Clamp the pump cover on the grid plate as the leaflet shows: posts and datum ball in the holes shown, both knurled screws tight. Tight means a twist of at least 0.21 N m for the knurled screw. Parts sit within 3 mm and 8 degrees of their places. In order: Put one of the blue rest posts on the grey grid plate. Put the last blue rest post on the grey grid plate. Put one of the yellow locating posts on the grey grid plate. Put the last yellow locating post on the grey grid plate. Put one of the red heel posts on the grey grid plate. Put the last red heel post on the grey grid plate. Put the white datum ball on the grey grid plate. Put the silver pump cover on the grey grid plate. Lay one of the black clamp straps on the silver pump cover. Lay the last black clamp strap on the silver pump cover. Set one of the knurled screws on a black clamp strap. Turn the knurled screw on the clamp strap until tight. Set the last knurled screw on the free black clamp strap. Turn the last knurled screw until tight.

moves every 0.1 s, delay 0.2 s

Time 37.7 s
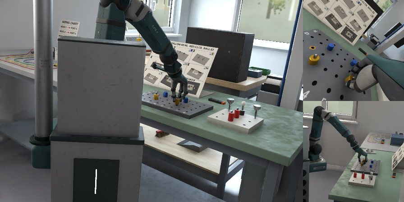C517 R538596588498600503573499568014t516530625i521559626m504560625e469495510

R500503500
R500506500
R500506500
R500504500t501512497i500491497m500497499
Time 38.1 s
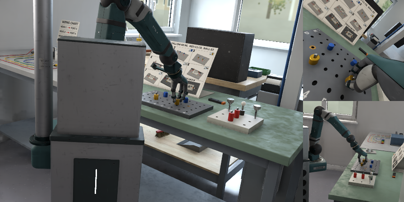C517 R538597588498600504573499568014t516530625i521559626m504560625e469495511

R500501500t500504499i500497499m500499500
R500499500t500499500i500501500m500501500
Rt500497500i499503500m500503500
R500498500t500495500i499505500m500505500
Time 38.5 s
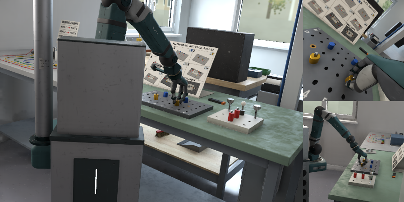C517 R538598588498600504573499568015t516530625i521560626m504560625e470496511

R500490500t500490499i500513499m500511500
R503480498t499496499i500507499m500505500
R515474491499504500500t499500500m500503500
R530475483499507500500i500499500
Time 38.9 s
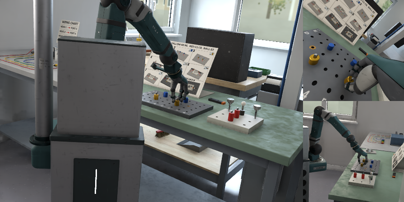C517 R538594587498600503574499568033t516522624i521570625m504569625e468495509

R541484477499510500500
R547492473499511499500t500501500
R550496471499511499500
R551497470499511499500
